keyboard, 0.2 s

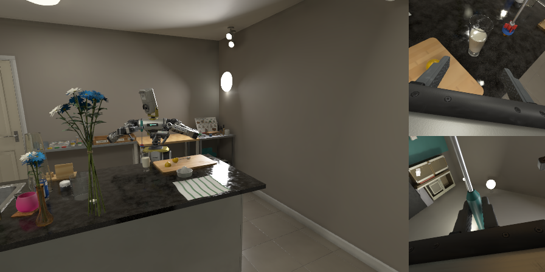R -521 257 1800, 95 -21 -22, 24 4 97, 19. L -416 402 1894, -33 57 -75, -91 0 40, 95. Base. Camera 608, 0 18 98, 100 1 0

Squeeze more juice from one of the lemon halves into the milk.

R> a13 f21 w26 k4 q1 j6 x19
